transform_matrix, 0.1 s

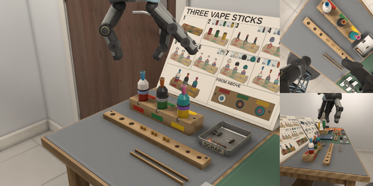R 567 174 233, 0 0 -100, 72 -69 0, 69, tips 0 -47 176, 30 123 158, 0 45 178, -30 125 157. Camera 145 -393 448, 54 73 -42, 79 -61 -3
matrix: 0.690 0.724 0.004 0.567 0.724 -0.690 0.001 0.174 0.003 0.002 -1.000 0.233; gripper: 0.069; thumb: 0.000 -0.047 0.176; index: 0.030 0.123 0.158; middle: 0.000 0.045 0.178; ring: -0.030 0.125 0.157

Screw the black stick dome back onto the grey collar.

done
